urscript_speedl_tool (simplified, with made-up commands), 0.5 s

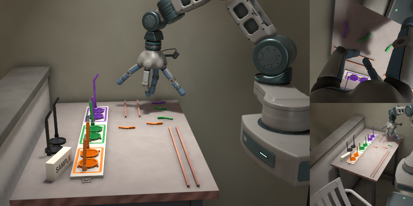R -19 419 1440, -7 100 3, -33 0 -94, 18, tips 0 -19 157, 124 0 138, 0 18 157, -124 0 138. Base. Camera 494, 0 31 95, 100 0 0

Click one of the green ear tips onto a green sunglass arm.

speedl(in_tool([0.042, -0.028, 0.023, -0.01, 0.10, -0.11]), a=5)
rq_move(227)
set_thumb([0.000, 0.000, 0.000])
set_index([0.000, 0.000, 0.000])
set_middle([0.000, 0.000, 0.000])
set_ring([0.000, 0.000, 0.000])
set_base([0.000, 0.000, 0.000])
